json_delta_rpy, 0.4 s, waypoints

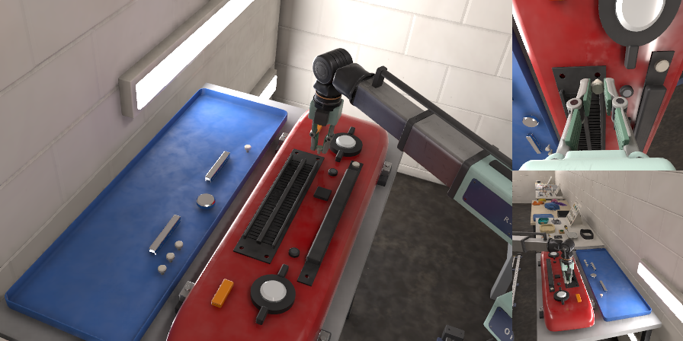R 193 -695 116, 0 0 -100, -67 75 0, 17. Base. Camera 917 268 1006, -38 -67 -64, -89 45 6

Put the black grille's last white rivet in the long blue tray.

{"arm": {"position": {"x": 89.4, "y": -108.3, "z": -13.3}, "rotation": {"roll": -0.2, "pitch": -0.3, "yaw": -0.5}, "grip": 0.00}}
